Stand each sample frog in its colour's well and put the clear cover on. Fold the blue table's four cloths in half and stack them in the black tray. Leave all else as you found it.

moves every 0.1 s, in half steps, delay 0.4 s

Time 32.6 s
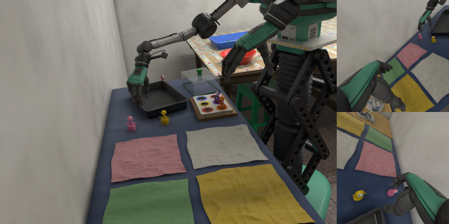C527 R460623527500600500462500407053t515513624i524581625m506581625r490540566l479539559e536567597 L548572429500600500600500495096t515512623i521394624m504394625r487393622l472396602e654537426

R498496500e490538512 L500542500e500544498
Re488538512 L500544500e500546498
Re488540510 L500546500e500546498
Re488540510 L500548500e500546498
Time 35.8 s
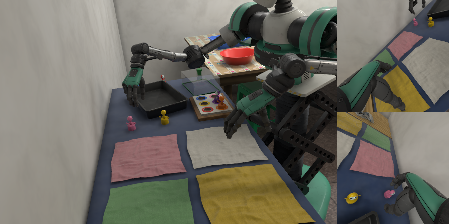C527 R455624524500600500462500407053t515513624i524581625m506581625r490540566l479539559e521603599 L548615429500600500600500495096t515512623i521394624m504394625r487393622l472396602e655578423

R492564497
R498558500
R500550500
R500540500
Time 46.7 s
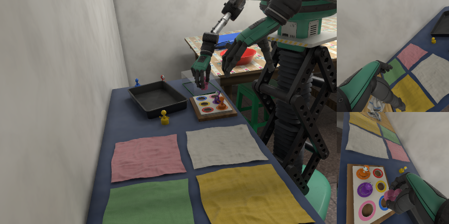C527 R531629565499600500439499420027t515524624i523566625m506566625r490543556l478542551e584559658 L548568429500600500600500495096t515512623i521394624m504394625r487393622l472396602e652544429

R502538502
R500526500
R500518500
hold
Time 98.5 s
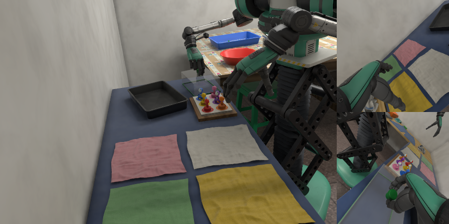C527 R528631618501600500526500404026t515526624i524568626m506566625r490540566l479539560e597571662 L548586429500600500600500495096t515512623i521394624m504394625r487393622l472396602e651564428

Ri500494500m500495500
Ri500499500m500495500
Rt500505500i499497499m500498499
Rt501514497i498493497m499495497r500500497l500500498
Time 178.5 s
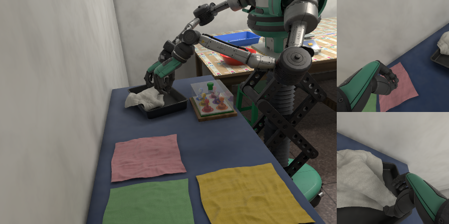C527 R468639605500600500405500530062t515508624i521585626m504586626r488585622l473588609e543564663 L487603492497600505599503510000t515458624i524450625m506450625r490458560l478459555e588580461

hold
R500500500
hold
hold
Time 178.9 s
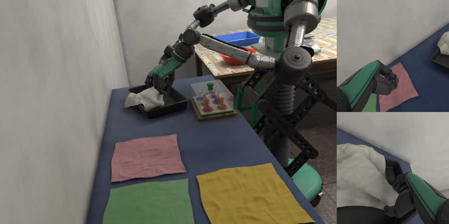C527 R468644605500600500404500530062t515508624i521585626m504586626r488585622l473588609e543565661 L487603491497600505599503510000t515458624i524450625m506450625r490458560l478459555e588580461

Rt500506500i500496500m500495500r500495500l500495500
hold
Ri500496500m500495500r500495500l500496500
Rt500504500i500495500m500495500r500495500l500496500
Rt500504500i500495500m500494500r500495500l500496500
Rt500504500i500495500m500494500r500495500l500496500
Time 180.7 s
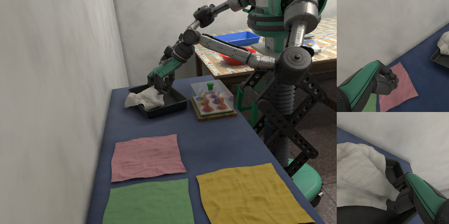C527 R468644605500600500404500530021t515526624i521562626m504561626r488564622l472568609e543566661 L487603491497600505599503510000t515458624i524450625m506450625r490458560l478459555e588580461

Rt500505500m500495500r500494500l500494500
Rt500505500i500494499m500495500r500494500l500494500
Rt500505500m500496500r500494500l500494500
Rt500506500r500495500l500494500
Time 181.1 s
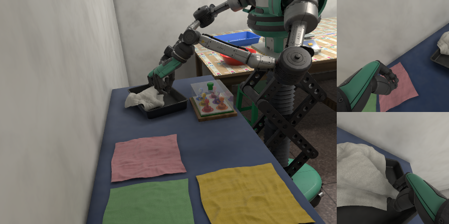C527 R468644605500600500404500530006t515532624i521553625m504553625r488557622l472561610e543566661 L487603491497600505599503510000t515458624i524450625m506450625r490458560l478459555e588580461

Rt500508499l501494500
Rt500507498m501497498
Rt501511496i499493497m501496497
Rt501513496i499492497m501495497
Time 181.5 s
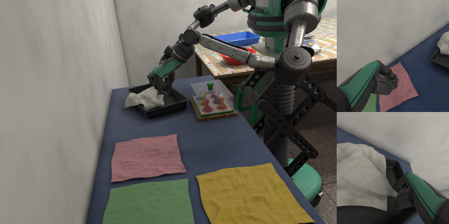C527 R468644605500600500404500530000t515535625i521550626m504549626r488549622l472553610e543566661 L487603491497600505599503510000t515458624i524450625m506450625r490458560l478459555e588580461

hold
Rm500495498
hold
hold
hold
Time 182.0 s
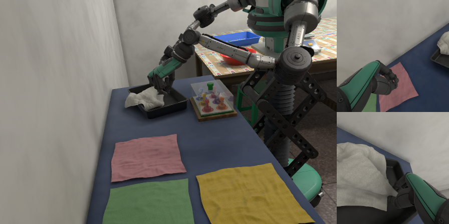C527 R468644605500600500404500530000t515536625i522550626m504549626r488547622l473548610e543566661 L487603491497600505599503510000t515458624i524450625m506450625r490458560l478459555e588580461

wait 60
R500496498
R499490496
R497482493500498500500
R497476491500496500500
R496468489500494500500
R496462485500492500500
R495456483500492500500
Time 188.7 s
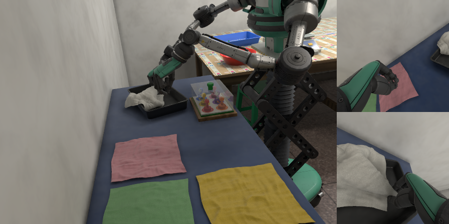C527 R468643605500600500404500530000t515536625i522550626m504549626r488547622l473548610e543566661 L487603492497600505599503510000t515458624i524450625m506450625r490458560l478459555e588580461

R495452483500492500500
R493450481500490500500
R494450479498490500500e492476501
R493448481498490500500e490474498
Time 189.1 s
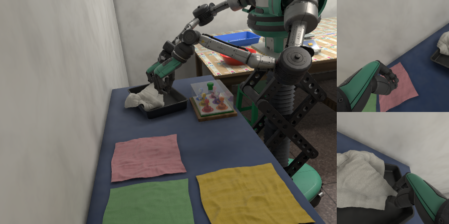C527 R467637602500600500403500525000t515536625i522550626m504549626r488547622l473548610e542564661 L487603492497600505599503510000t515458624i524450625m506450625r490458560l478459555e588580461

R495448481500492500500
R497450479500492500500
R498450477500490500500
R498450475500490500500
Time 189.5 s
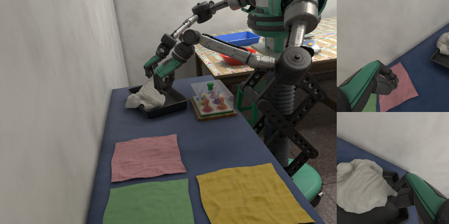C527 R466627598500600500402500519000t516536625i522550626m504549626r488547622l473548610e541560662 L487603492497600505599503510000t515458624i524450625m506450625r490458560l478459555e588580461

R500450476500490500500
R502450476500490500500
R504452476500488500500
R504452474500486500500
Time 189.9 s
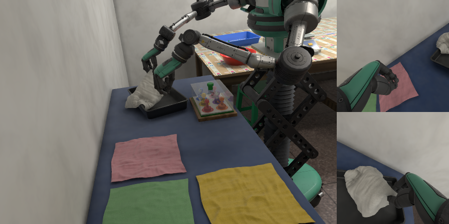C527 R465617594500600500401500513000t516536625i522550626m504549626r488547622l473548610e540556661 L487603491497600505599503510000t515458624i524450625m506450625r490458560l478459555e588580461

R507452473498484500500e492476497
R509452473498484500500
R509452473500484500500
R509452473500484500500
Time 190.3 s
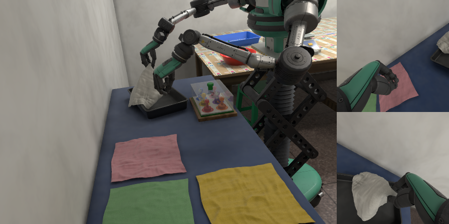C527 R466607589500600500400500505000t516536625i522550626m504549626r488547622l473548610e538553660 L487603491497600505599503510000t515458624i524450625m506450625r490458560l478459555e588580461

R513454472500484500500
R513456472500484500500
R513456470500484500500
R513456472500484500500
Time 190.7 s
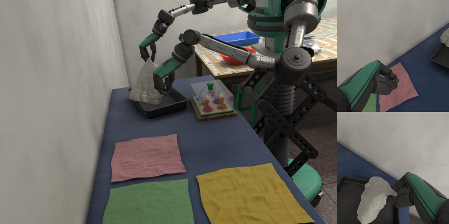C527 R467598584500600500400500494000t516536625i522550626m504548626r488547622l473548610e537549660 L487603492497600505599503510000t515458624i524450625m506450625r490458560l478459555e588580461

R513454472500484500500
R515456472500484498500
R513456470500484500500
R513458472500484500500
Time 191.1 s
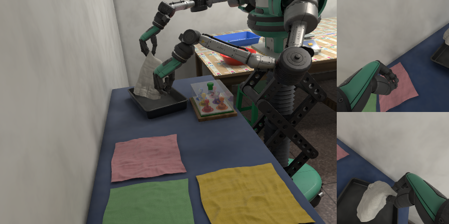C527 R470589578500600500401500483000t516536625i522550626m504548626r488547622l473548610e536546658 L487603492497600505599503510000t515458624i524450625m506450625r490458560l478459555e588580461

R513460474498486500500e495480491
R510466479498488500500
R509472483500490500500
R507476485500492500500
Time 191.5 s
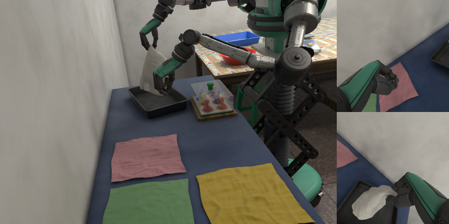C527 R472581572500600500404500472000t516536625i522550626m504548626r488547622l473548610e535543656 L487603491497600505599503510000t515458624i524450625m506450625r490458560l478459555e588580461

R506480487500494500500
R506486491500496500500
R503490494500496500500
hold
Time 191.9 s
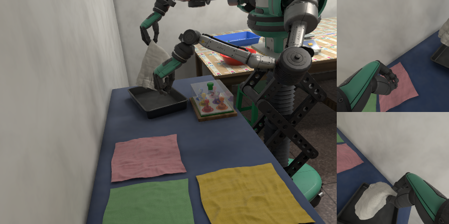C527 R474574568500600500407500464000t516536625i522550626m504548626r488547622l473548610e534540655 L487603492497600505599503510000t515458624i524450625m506450625r490458560l478459555e588580461

R500498500
hold
hold
hold
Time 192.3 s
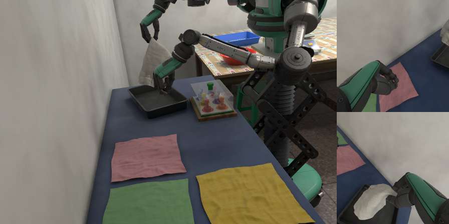C527 R475572567500600500408500461000t516536625i522550626m504548626r488547622l473548610e534538653 L487603491497600505599503510000t515458624i524450625m506450625r490458560l478459555e588580461

hold
hold
hold
hold
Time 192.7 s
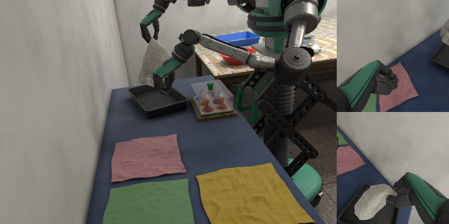C527 R475572567500600500408500461000t516536625i522550626m504548626r488547622l473548610e534538653 L487603491497600505599503510000t515458624i524450625m506450625r490458560l478459555e588580461

hold
hold
hold
hold
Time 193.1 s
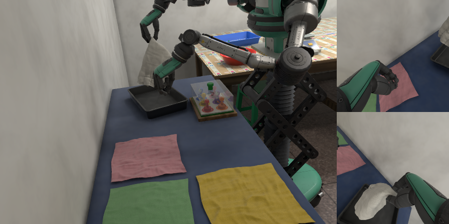C527 R475572567500600500408500461000t516536625i522550626m504548626r488547622l473548610e534538653 L487603491497600505599503510000t515458624i524450625m506450625r490458560l478459555e588580461

hold
hold
hold
hold
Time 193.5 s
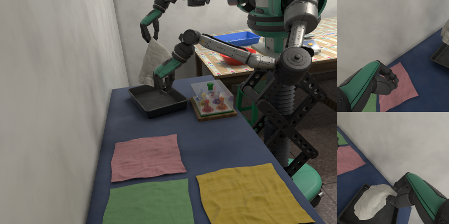C527 R475572567500600500408500461000t516536625i522550626m504548626r488547622l473548610e534538653 L487603491497600505599503510000t515458624i524450625m506450625r490458560l478459555e588580461

hold
hold
hold
hold
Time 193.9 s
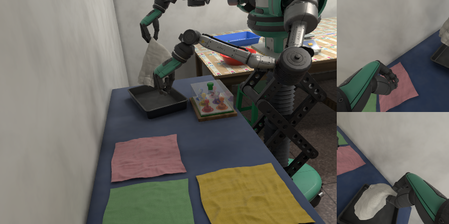C527 R475572567500600500408500461000t516536625i522550626m504548626r488547622l473548610e534538653 L487603491497600505599503510000t515458624i524450625m506450625r490458560l478459555e588580461

hold
hold
hold
hold
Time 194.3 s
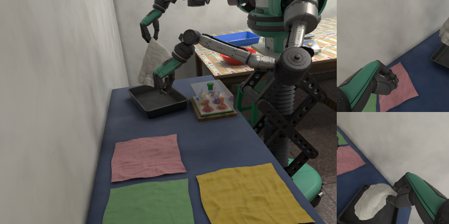C527 R475572567500600500408500461000t516536625i522550626m504548626r488547622l473548610e534538653 L487603491497600505599503510000t515458624i524450625m506450625r490458560l478459555e588580461

hold
B500501500
B500506500
B500515500
B500526500
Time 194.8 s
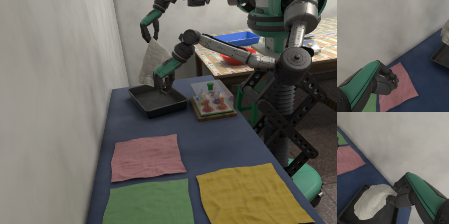C527 R475572567500600500408500461000t516536625i522550626m504548626r488547622l473548610e534538653 L487603491497600505599503510000t515458624i524450625m506450625r490458560l478459555e588580461

B501536500
B501545500
B501552500
B500556500
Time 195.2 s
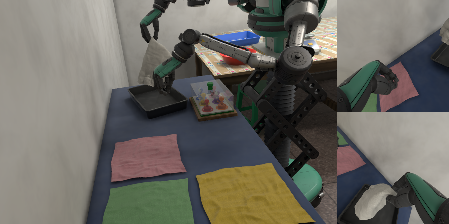C527 R475572565500600499408500461000t516536625i522550626m504548626r488547622l473548610e534538651 L487603490497600505599503510000t515458624i524450625m506450625r490458560l478459555e588580459

B501559500
B501560500
B501560500
B500558500
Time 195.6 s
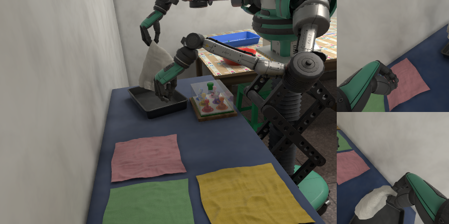C527 R477572548500600500408500461000t516536625i522550626m504548626r488547622l473548610e535539634 L489603473497600505599503510000t515458624i524450625m506450625r490458560l478459555e590580442

B501554499
B501548499
B501540500
B500531500
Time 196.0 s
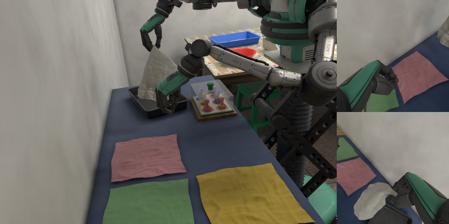C527 R479572524500600500408500461000t516536625i522550626m504548626r488547622l473548610e538538611 L491603449497600505599503510000t515458624i524450625m506450625r490458560l478459555e592580419

B500521500
B500511500
hold
hold
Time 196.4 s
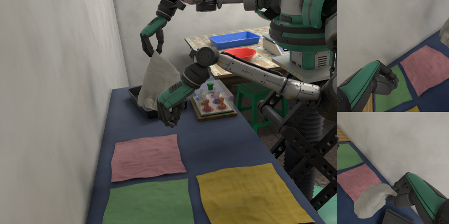C527 R481572504500600500408500461000t516536625i522550626m504548626r488547622l473548610e540538591 L493603429497600505599503510000t515458624i524450625m506450625r490458560l478459555e594580399

hold
hold
hold
hold
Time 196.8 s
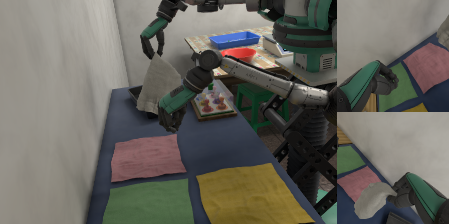C527 R481572498500600500408500461000t516536625i522550626m504548626r488547622l473548610e540538585 L493603423497600505599503510000t515458624i524450625m506450625r490458560l478459555e594580393

hold
hold
hold
hold
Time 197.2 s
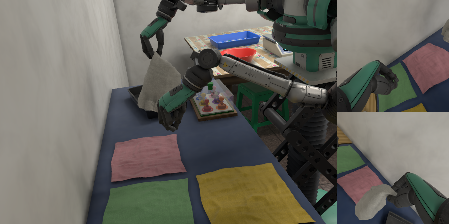C527 R481572499500600500408500461000t516536625i522550626m504548626r488547622l473548610e540538586 L493603424497600505599503510000t515458624i524450625m506450625r490458560l478459555e594580394

hold
hold
hold
hold
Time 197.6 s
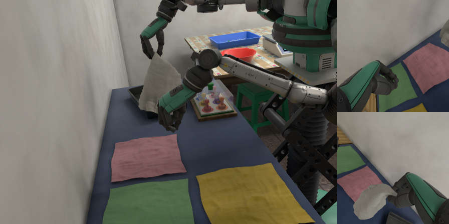C527 R481572499500600500408500461000t516536625i522550626m504548626r488547622l473548610e540538586 L493603424497600505599503510000t515458624i524450625m506450625r490458560l478459555e594580393

hold
hold
hold
hold
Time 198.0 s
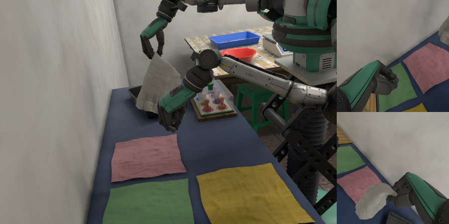C527 R481572499500600500408500461000t516536625i522550626m504548626r488547622l473548610e540538586 L493603424497600505599503510000t515458624i524450625m506450625r490458560l478459555e594580393

hold
hold
hold
hold
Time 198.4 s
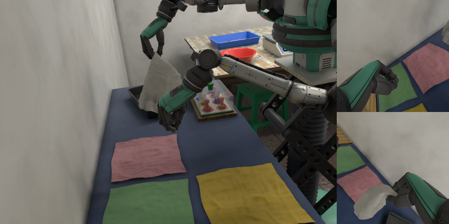C527 R481572499500600500408500461000t516536625i522550626m504548626r488547622l473548610e540538586 L493603424497600505599503510000t515458624i524450625m506450625r490458560l478459555e594580393

hold
hold
hold
hold
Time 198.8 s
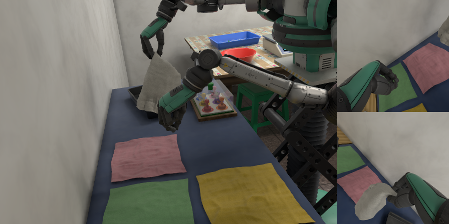C527 R481572499500600500408500461000t516536625i522550626m504548626r488547622l473548610e540538586 L493603424497600505599503510000t515458624i524450625m506450625r490458560l478459555e594580393

hold
hold
hold
hold
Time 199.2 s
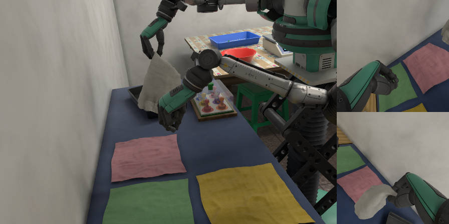C527 R481572499500600500408500461000t516536625i522550626m504548626r488547622l473548610e540538586 L493603424497600505599503510000t515458624i524450625m506450625r490458560l478459555e594580393

hold
hold
hold
hold
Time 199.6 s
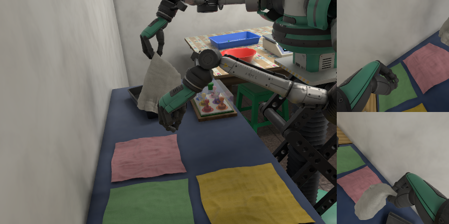C527 R481572499500600500408500461000t516536625i522550626m504548626r488547622l473548610e540538586 L493603424497600505599503510000t515458624i524450625m506450625r490458560l478459555e594580393

hold
hold
hold
hold
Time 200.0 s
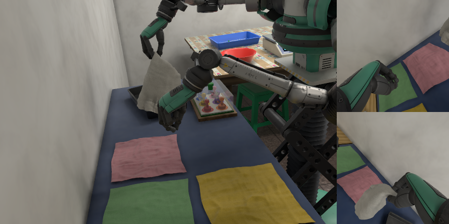C527 R481572499500600500408500461000t516536625i522550626m504548626r488547622l473548610e540538586 L493603424497600505599503510000t515458624i524450625m506450625r490458560l478459555e594580393

hold
hold
hold
hold
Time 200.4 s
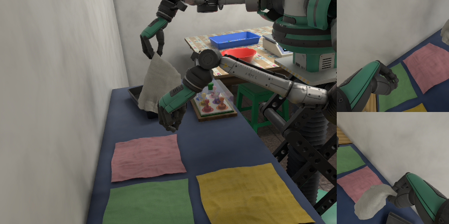C527 R481572499500600500408500461000t516536625i522550626m504548626r488547622l473548610e540538586 L493603424497600505599503510000t515458624i524450625m506450625r490458560l478459555e594580393

hold
hold
hold
R505500495 L503498496
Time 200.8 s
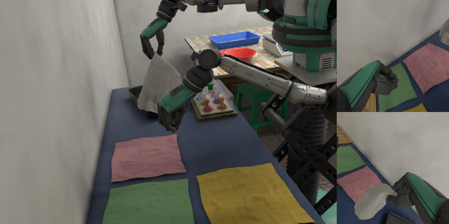C527 R481572499500600500408500461000t516536625i522550626m504548626r488547622l473548610e540538586 L493603424497600505599503510000t515458624i524450625m506450625r490458560l478459555e594580393

R510500490500502500500 L505498493
R517502483500504500500 L510498488
R522502477500506500500 L515498484
R528504468500508500500 L518498477
R533504461500508500500 L521496471498502500500
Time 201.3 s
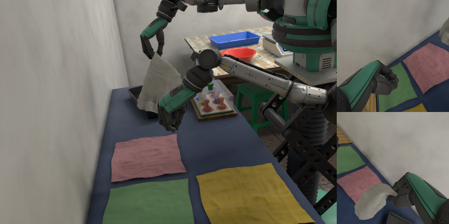C527 R481572499500600500408500461000t516536625i522550626m504548626r488547622l473548610e540538585 L493603424497600505599503510000t515458624i524450625m506450625r490458560l478459555e595580393

R540506456500510500500 L526496468
R543506453500510500500 L526496468
R543506451500510500500 L528498468498500498500
R543504453500510500500 L526496466
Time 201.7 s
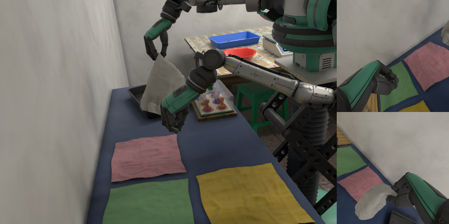C527 R485572494500600500406500465000t516536625i522550626m504548626r488547622l473548610e539539583 L496602420497600505599503510000t515458624i524450625m506450625r490458560l478459555e598579391

R543504453500510500500e492490454 L527496464
R543506453500510500500 L526496466
R543506453500512500500 L528496466498502500500
R543506453500512498500 L528496466
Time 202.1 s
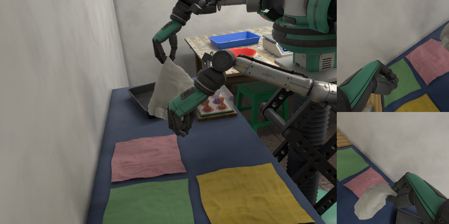C527 R493574485500600500404500471000t516536625i522550626m504548626r488547622l473548610e537539576 L501602414497600504600503509000t515458624i524450625m506450625r490458560l478459555e604576387

R543506453500510498500 L527496464498502498500
R543506453500510500500 L527496464
R543506453500510500500 L527496464
R543506453500512500500 L528496466498500500500
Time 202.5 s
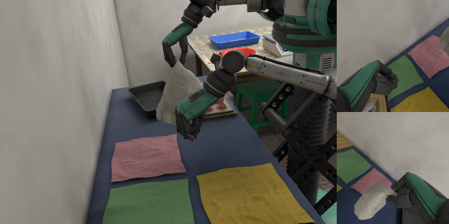C527 R502575476500600500402500479000t516536625i522550626m504548626r488547622l473548610e535537567 L506601407498600503600502509000t515458624i524450625m506450625r490458560l478459555e611572383

R544514455500514500500e506496444 L528496466
R541522460500514500500 L528496466
R538534468500510500500 L528496466498500498500
R532544477 L526496466
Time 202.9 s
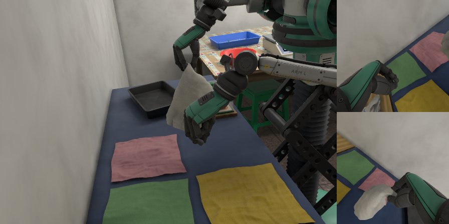C527 R510576466500600500401500486000t516536625i522550626m504548626r488547622l473548610e535538556 L511600400499600502600501508000t515458624i524450625m506450625r490458560l478459555e617566380

R524552488 L526498468498502498500
R516554499 L526498468
R511550504 L523496473
R507540505 L518496479498500500500
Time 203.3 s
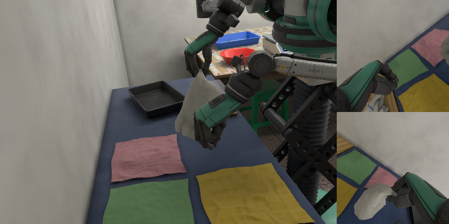C527 R518580458500600500400500495000t516536625i522550626m504548626r488547622l473548610e536538545 L517600393499600501600501507000t515458624i524450625m506450625r490458560l478459555e624563379

R503528505 L513498486
R501518504 L508498489
R502510502
hold
